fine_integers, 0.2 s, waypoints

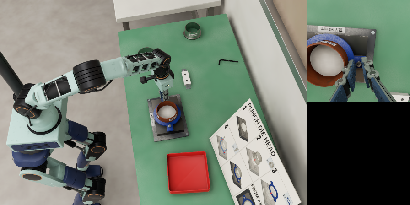R 547 125 66, 0 0 -100, -41 91 0, 16. Base. Camera 561 -768 1446, -4 53 -85, 100 -5 -8
54702,12478,6603,6568,-30715,15,1584,0,0,0

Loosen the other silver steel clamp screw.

54738,12507,6656,-1471,-31371,-4,1585,5,-2,0
